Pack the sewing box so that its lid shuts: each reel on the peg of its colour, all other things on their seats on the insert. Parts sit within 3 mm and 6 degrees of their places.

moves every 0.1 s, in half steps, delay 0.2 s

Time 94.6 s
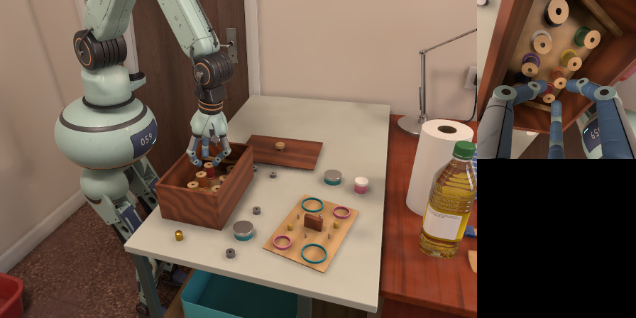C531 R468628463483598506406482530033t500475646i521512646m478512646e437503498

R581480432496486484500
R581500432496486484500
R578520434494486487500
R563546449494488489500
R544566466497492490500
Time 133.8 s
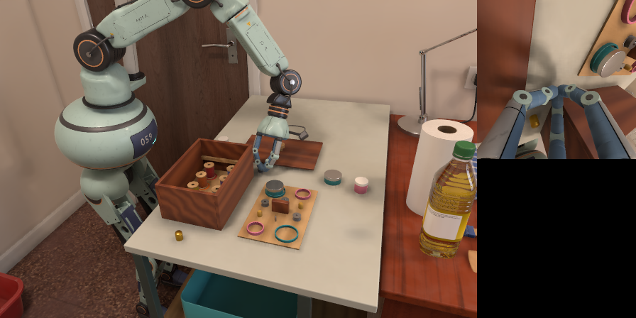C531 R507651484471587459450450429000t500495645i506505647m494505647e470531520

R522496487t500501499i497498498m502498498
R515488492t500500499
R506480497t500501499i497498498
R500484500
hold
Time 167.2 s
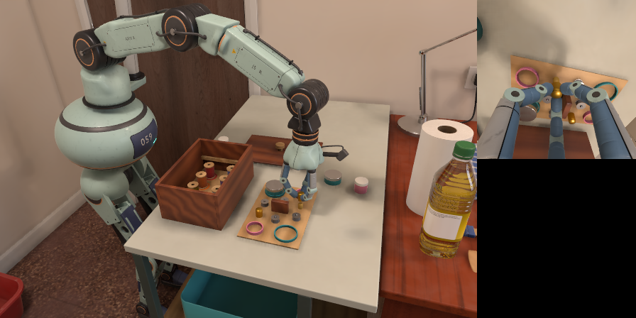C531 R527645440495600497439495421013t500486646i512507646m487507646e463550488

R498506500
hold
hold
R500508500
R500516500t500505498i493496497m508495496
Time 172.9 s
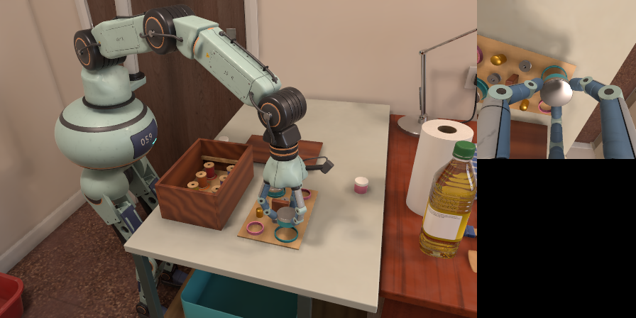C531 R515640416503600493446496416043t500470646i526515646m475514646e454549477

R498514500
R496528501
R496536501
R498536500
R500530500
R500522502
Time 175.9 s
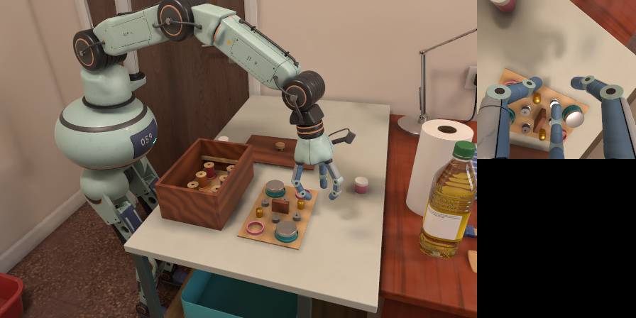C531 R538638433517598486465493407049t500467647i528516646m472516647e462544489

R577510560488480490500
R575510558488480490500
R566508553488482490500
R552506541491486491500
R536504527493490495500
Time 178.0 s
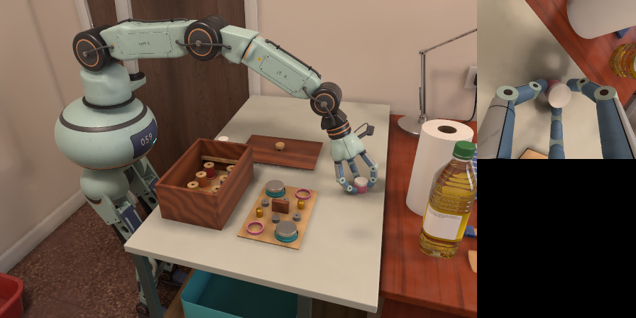C531 R569652457536590477492479403034t500476647i522513647m479512648e473561503

R481480497503500504500m514492493
R461464495503500506500i487493494
R434460493503500508500
R414466490505500509500
R408474489508500511500
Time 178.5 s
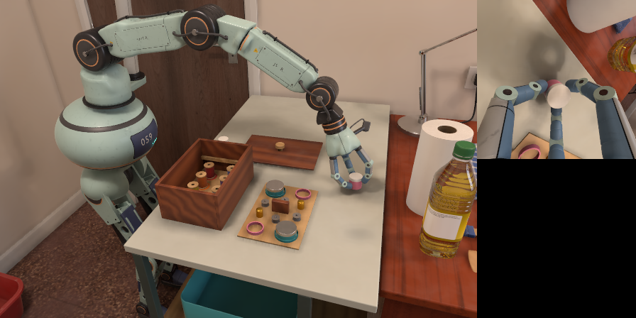C531 R565648457535591478492479402031t500476646i521512646m480511647e472554502

R404480489508502511500
R410484491508502511500
R416486490506500511500
R434490493505500509500
R455494494505500507500
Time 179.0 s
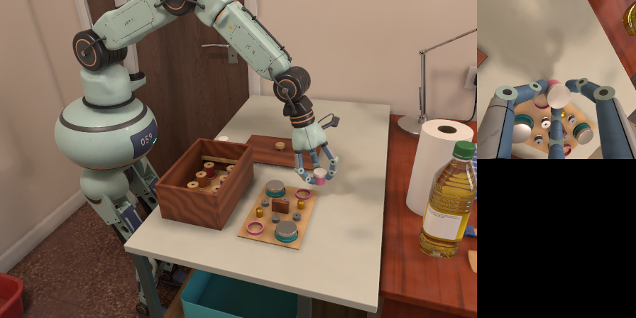C531 R538641454526595483493485401031t500476646i520512646m480511647e462531499

R477498497
hold
hold
hold
R500508500495500495500
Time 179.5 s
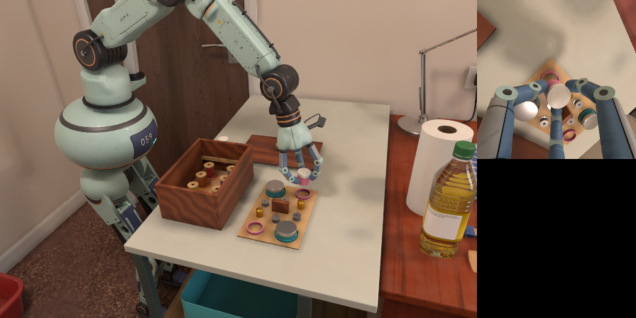C531 R530640453522596486494487401031t500476646i520512646m480511647e458526497

R498518502492500489500
R498528502492500487500
R498534500492500489500i489493495
R498536500
R500532500
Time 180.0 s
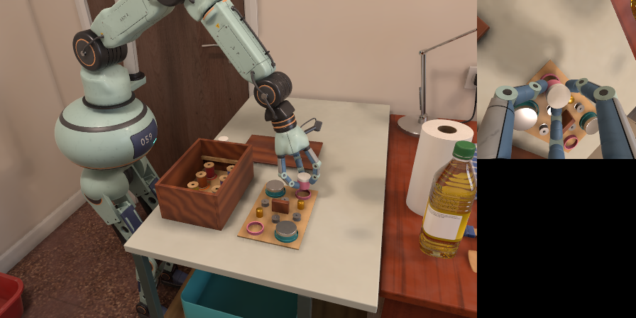C531 R530644453529594481493483402031t500476646i520512646m480511647e458526498

R500520500
hold
hold
Rt500511495m512491494
Rt500509497i491495496m509493496
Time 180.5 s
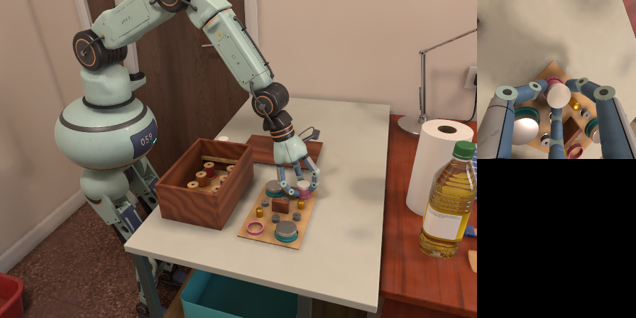C531 R530650454531593480493481402031t500476646i521511646m481511646e460529497

Rt500503499i497498499m503498499
Rt500499500i501500500m499501500
Rt500497500i502502500m497502500
Rt500497500i502502500
hold
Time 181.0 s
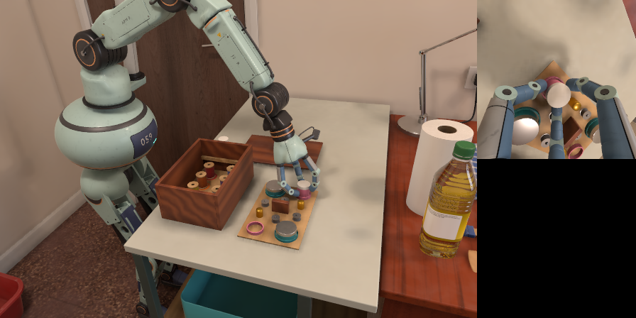C531 R530650454530593480493481402033t500475647i522512646m480512646e460529497

R500496500t500498500i502501500m496502501
R502466500t500498500m496502500
R500432502t500495500i504503500m494503500
R493410511t500495500i504503500m494503500
R483402523503500504500
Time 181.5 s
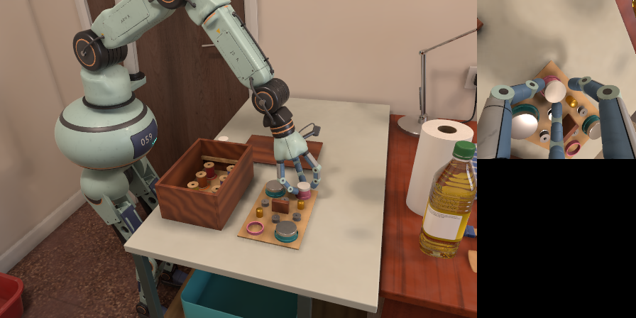C531 R530647453531593480493482402040t500472647i525514646m477514646e459527497

R468420547503500508500
R451440570504500512500m499500500
R441468583506500513500
R436486588506502515500
R436500590506502515500
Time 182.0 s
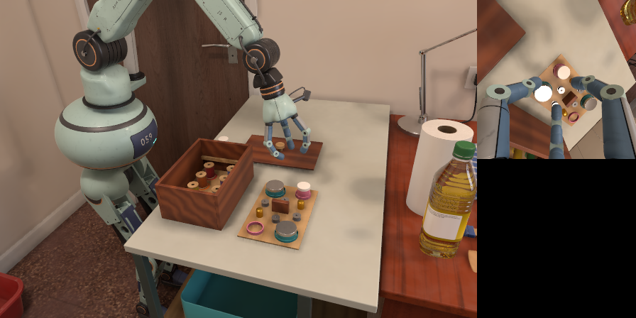C531 R521624465526595482494483402051t500467647i529516646m471517646e450509506

R436504592506500515500
R434506592506500517500
R434508590506500515500
R434508590508500515500
R434506590508502515500
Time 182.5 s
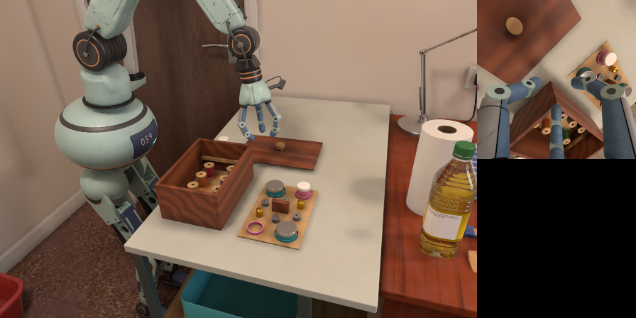C531 R505624487514598486495487401051t500467647i529516646m471517646e443499517

R436508590506502515500
R436512590506500515500
R438520588506500515500
R439532585506500515500
R449550570506500511500
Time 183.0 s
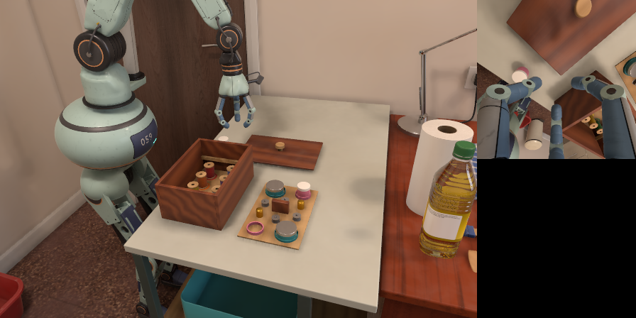C531 R485627514499600491495491400051t500467647i529517646m471517646e438493526

R459564554505502509500
R476562532
R492548513502500502500
R497528505
hold
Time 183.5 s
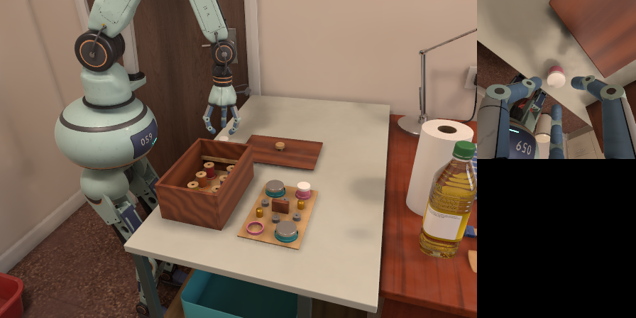C531 R474641529491599495495494400051t500467647i529517646m471517646e446498532

hold
hold
R502516498500500502500
R501530496t500505500i496498500m504498500
R501530496
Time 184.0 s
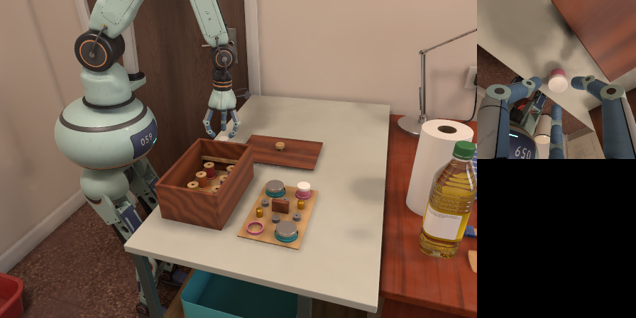C531 R474644529491599495495495400051t500467647i529517646m471517646e448500532

R500524498t500505500i496498500m504498500
R500514500t500505500i496498500m504498500
R500506500t500505500i496498500m504498500
Rt500505500i496498500m504498500
Rt500505500i496498500m504498500
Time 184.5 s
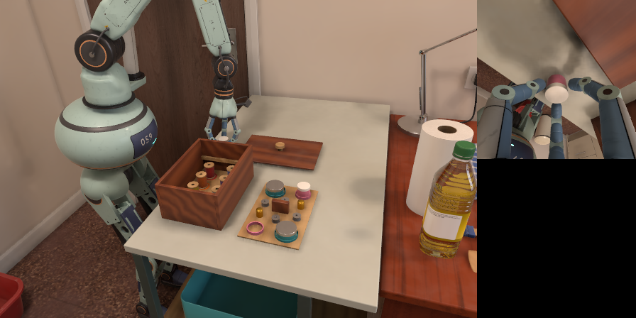C531 R474650528490599495495495400039t500474647i524514646m476514646e454506531

Rt500505500i496498500m504498500
Rt500501500i501500500m501499500
R500494500t500504498i495497498m505497498
R500466500t500508496i490493495m510494495
R502432500t500510495i487492494m512493494
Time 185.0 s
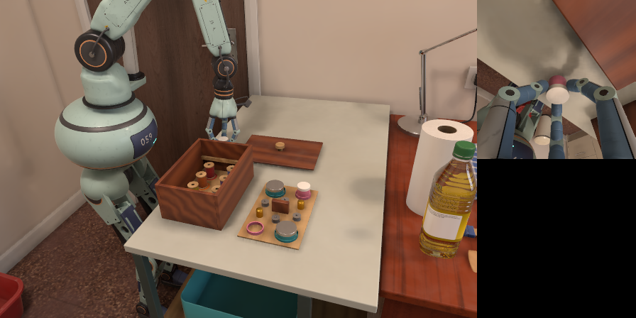C531 R474650528490599495496495400033t500478647i522513647m479513647e454506531

R500408500t500507497i490494496m509494496
R501396496t500507497m509494496
R505398479t500508497i489494495m511494495
R510406456t500510496i487493494m512493494
R516432427i487492494m513493494
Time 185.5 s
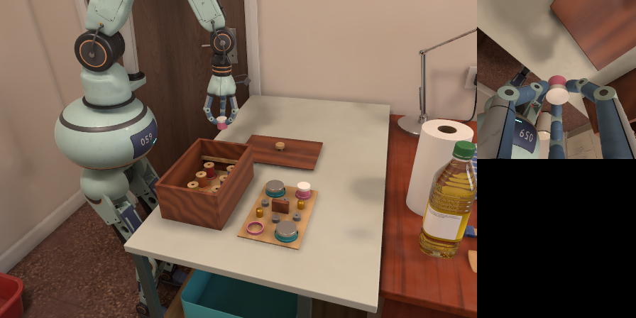C531 R474628528491599495496495400030t500479646i520512646m480512646e439493532

R523458404
R525484391
R525500391
R522506388
R522510388
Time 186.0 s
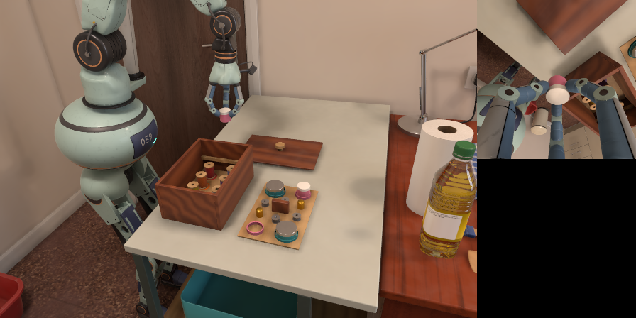C531 R479615508490599496495496400029t500479646i520512646m480512646e430488526

R523510390
R525512389498498498500
R525512389
R525510389
R523510392
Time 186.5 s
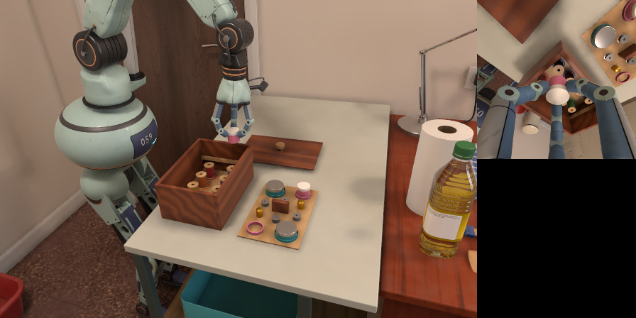C531 R486617475491599496496496400029t500479646i520512646m480512646e437496512

R523510392
R523512392
R523516392
R523524394
R522536402
